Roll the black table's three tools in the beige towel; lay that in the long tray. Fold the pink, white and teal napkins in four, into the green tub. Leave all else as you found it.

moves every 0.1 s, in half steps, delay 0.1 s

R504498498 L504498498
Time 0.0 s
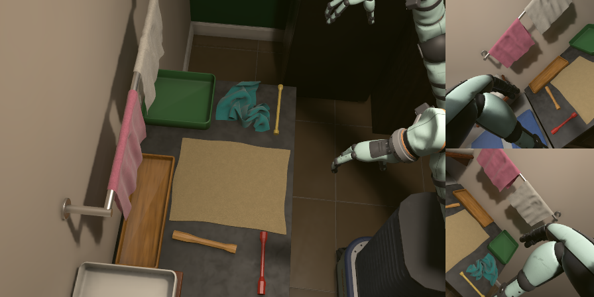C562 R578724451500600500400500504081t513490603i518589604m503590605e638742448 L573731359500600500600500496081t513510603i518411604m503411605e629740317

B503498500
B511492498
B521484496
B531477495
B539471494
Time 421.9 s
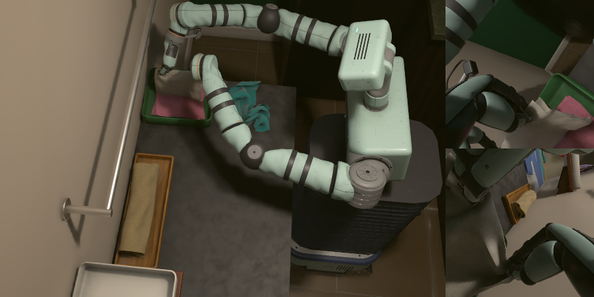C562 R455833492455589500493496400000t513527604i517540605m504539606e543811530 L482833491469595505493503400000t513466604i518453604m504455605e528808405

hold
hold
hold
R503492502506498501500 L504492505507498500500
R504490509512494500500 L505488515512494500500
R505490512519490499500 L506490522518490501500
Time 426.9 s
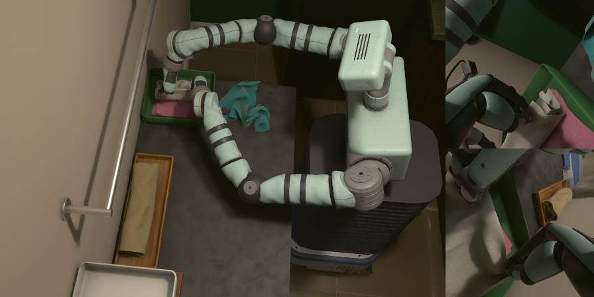C562 R454850483455587520498521402000t513527604i517539605m504539606e540815521 L481850484470591527498528404000t513466604i518453604m504455605e527829387

R502516478487504502500 L502516473487504499500
R503510483490504501500 L500512479491502499500
R503506490493502500500e499502495 L501506487493502500500
R503502495 L504500493
hold
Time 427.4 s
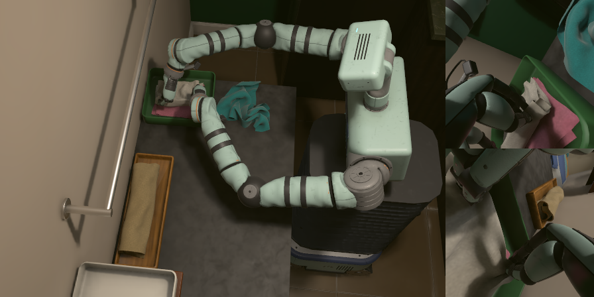C562 R454855478455589512494510401000t513527604i517539605m504539606e540819521 L481855478470594519494518402000t513466604i518453604m504455605e527829385

hold
hold
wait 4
R504500498 L501500494
R502502492500502500500 L502502489
R503506488 L502506485499502502500
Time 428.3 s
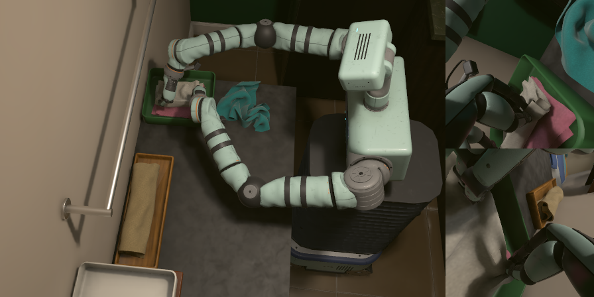C562 R454855477455589512494510401000t513527604i517539605m504539606e540819521 L481855477470594518494517402000t513466604i518453604m504455605e527829384

R502508485497502501500 L502510480
R503512483 L502510480497502501500
R503512483 L503510483
R504510486497500501500 L504512486498502499500
R503508488 L503510488498500499500
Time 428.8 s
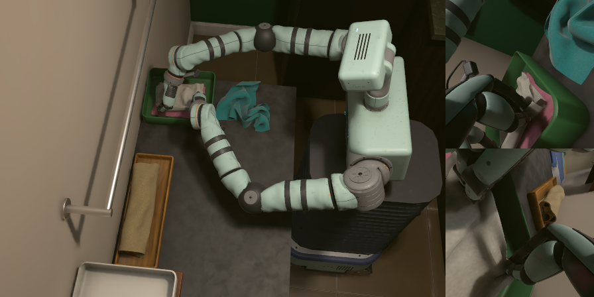C562 R453859473455589511493508401000t513527604i517539605m504539606e540821519 L481859472470594517493515401000t513466604i518453604m504455605e528831381

R502506492 L502506492497500501500
R503504495 L501502494
L502500497
hold
hold
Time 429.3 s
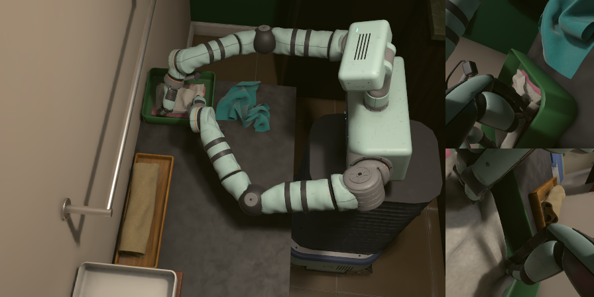C562 R453861472455589510493507401000t513527604i517539605m504539606e540822518 L481861471470594516492514401000t513466604i518453604m504455605e528832380

hold
R504494498497502501500t501515495i500491496m500495497 L503494499t501488495i499506497m500504498
Rt501507498i501504501m499505499 L504492498t500498499i499499500m500497500
R503494499t500497500i500514501m499512500 L504492498498500499500t500509500i500492501m500490500
R504492498t499493500i500517501m499515499 Lt500513501i500490501m500488500
R504492498t499491501i499516500m500512499 L501494498t500513501i500490501
R504494498i499509499m500511499 L502494497499500502500i500495501
